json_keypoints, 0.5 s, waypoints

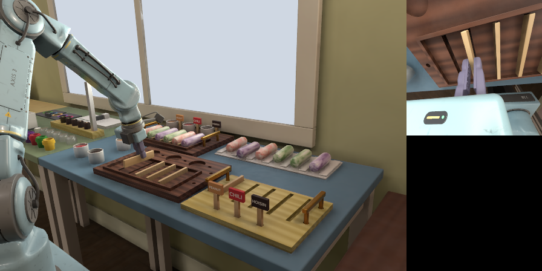R 521 173 66, 22 1 -97, 4 -100 0, 7. Base. Camera -89 -628 415, 72 63 -29, 65 -76 -5
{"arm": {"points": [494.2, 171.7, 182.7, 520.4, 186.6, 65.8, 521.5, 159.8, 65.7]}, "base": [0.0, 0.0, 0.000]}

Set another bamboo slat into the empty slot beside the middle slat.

{"arm": {"points": [494.2, 171.7, 162.7, 520.6, 183.5, 45.8, 521.4, 162.9, 45.7]}, "base": [0.0, 0.5, 0.000]}
